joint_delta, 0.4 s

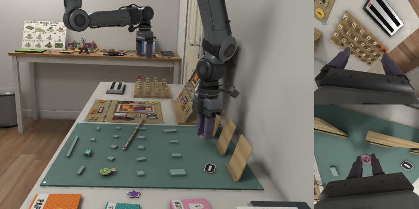R joints 21 70 -79 88 -33 -17 -77, 245 -471 847, 0 0 -100, -11 -99 0, 28. L joints 0 0 2 101 0 -101 -2, 430 259 993, 0 0 -100, 0 100 0, 94. Torso joints 738. Base. Camera -387 -1173 1214, 52 81 -29, 85 -53 4

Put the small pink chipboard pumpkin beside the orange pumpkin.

R498502500533497475507495 B500500500
